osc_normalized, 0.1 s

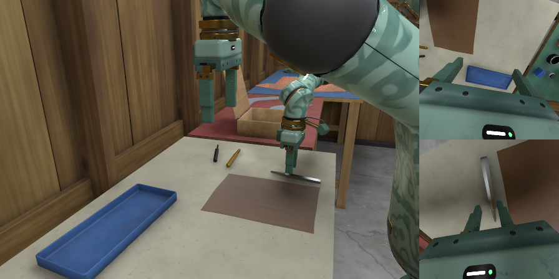R 408 -152 35, 0 0 -100, 8 100 0, 35. L 501 191 288, 0 0 -100, 0 100 0, 110. Base. Camera 303 711 423, 37 -87 -34, -92 -38 -2

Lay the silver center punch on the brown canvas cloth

[-0.056, 0.020, -0.036, 0.005, -0.005, -0.037, 0.35, 0.000, 0.000, 0.000, 0.000, 0.000, 0.000, -1.00, 0.000, 0.000, 0.000]
